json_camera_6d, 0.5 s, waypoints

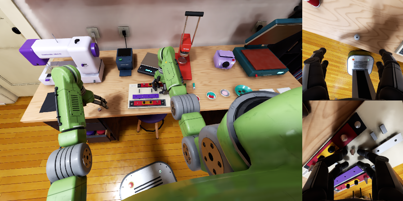R 58 -76 844, -9 64 77, 80 50 -32, 22, tips 18 -19 147, 18 19 146, -18 18 146, -18 -19 146. L -323 46 689, 0 55 83, 93 -31 21, 126, tips 18 74 147, 18 -74 147, -18 -74 147, -18 74 147. Camera 697, 0 -55 -84
{"right": {"position": [0.058, -0.076, 0.844], "rotation": [0.588, -0.588, 0.555, 0.804, 0.499, -0.323], "gripper": 0.022, "thumb": [0.018, -0.019, 0.147], "index": [0.018, 0.019, 0.146], "middle": [-0.018, 0.018, 0.146], "ring": [-0.018, -0.019, 0.146]}, "left": {"position": [-0.323, 0.046, 0.689], "rotation": [-0.373, -0.775, 0.511, 0.928, -0.311, 0.206], "gripper": 0.126, "thumb": [0.018, 0.074, 0.147], "index": [0.018, -0.074, 0.147], "middle": [-0.018, -0.074, 0.147], "ring": [-0.018, 0.074, 0.147]}}

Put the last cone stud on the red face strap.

{"right": {"position": [0.058, -0.075, 0.844], "rotation": [0.589, -0.588, 0.554, 0.804, 0.500, -0.323], "gripper": 0.011, "thumb": [0.018, -0.013, 0.147], "index": [0.018, 0.014, 0.146], "middle": [-0.018, 0.013, 0.146], "ring": [-0.018, -0.014, 0.146]}, "left": {"position": [-0.323, 0.046, 0.689], "rotation": [-0.373, -0.775, 0.511, 0.928, -0.311, 0.206], "gripper": 0.126, "thumb": [0.018, 0.074, 0.147], "index": [0.018, -0.074, 0.147], "middle": [-0.018, -0.074, 0.147], "ring": [-0.018, 0.074, 0.147]}}
